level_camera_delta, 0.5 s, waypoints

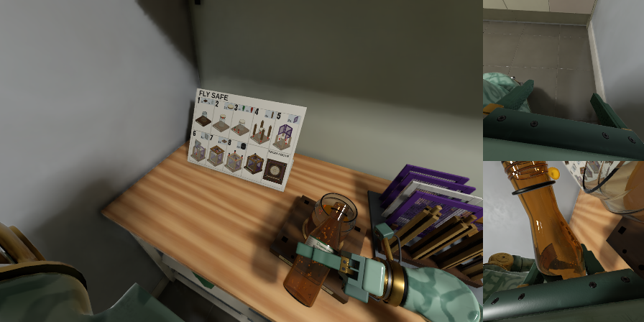R 127 385 159, -89 14 43, 32 86 39, 58. L -378 886 -79, -33 71 -63, -81 13 57, 110. Base. Head 28 42. Camera 1354, 0 67 74, 100 0 0

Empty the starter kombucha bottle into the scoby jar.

R495522500523500482490 L500500500
